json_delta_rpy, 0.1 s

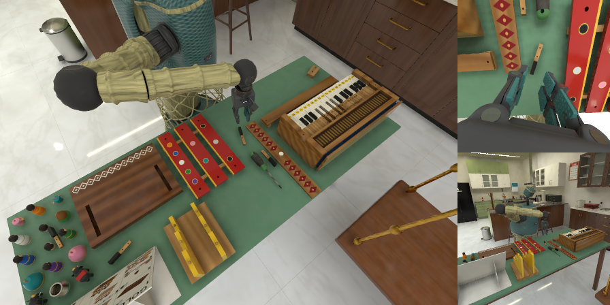R 569 -211 137, 0 1 -100, -60 -80 -1, 32. Base. Camera 903 -714 890, -31 38 -87, 79 62 -1

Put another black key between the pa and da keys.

{"arm": {"position": {"x": 0.5, "y": -0.4, "z": -9.9}}}
